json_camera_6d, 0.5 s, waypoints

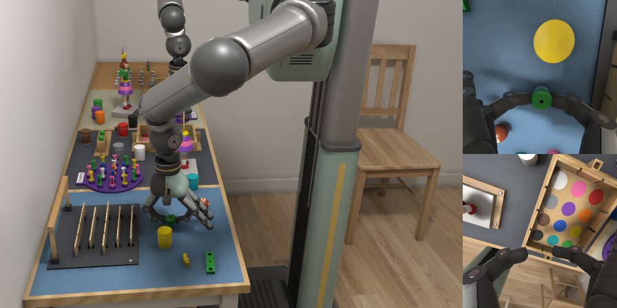R -169 -117 1591, -5 89 44, -54 -40 74, 31, tips 0 -25 129, 23 103 129, 0 23 131, -23 102 129. L -147 169 1231, 1 89 45, -100 -1 3, 20, tips 0 21 129, 23 -95 135, 0 -16 130, -23 -93 137. Base. Camera 723, 5 -89 -44
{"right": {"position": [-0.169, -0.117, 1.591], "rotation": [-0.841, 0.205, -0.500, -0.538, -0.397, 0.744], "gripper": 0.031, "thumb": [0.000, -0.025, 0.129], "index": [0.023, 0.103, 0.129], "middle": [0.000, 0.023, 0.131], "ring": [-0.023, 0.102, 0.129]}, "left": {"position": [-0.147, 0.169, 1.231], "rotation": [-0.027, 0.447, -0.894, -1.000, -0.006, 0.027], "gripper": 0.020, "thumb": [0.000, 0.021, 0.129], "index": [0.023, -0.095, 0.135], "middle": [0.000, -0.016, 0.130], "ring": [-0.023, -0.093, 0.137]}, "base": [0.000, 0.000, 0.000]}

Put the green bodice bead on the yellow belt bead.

{"right": {"position": [-0.169, -0.117, 1.591], "rotation": [-0.835, 0.213, -0.507, -0.548, -0.394, 0.738], "gripper": 0.031, "thumb": [0.000, -0.026, 0.129], "index": [0.023, 0.102, 0.130], "middle": [0.000, 0.023, 0.131], "ring": [-0.023, 0.103, 0.129]}, "left": {"position": [-0.142, 0.063, 1.261], "rotation": [-0.026, 0.446, -0.895, -1.000, -0.014, 0.022], "gripper": 0.006, "thumb": [0.000, 0.017, 0.127], "index": [0.023, -0.087, 0.141], "middle": [0.000, -0.011, 0.127], "ring": [-0.023, -0.089, 0.140]}, "base": [0.000, 0.000, 0.000]}
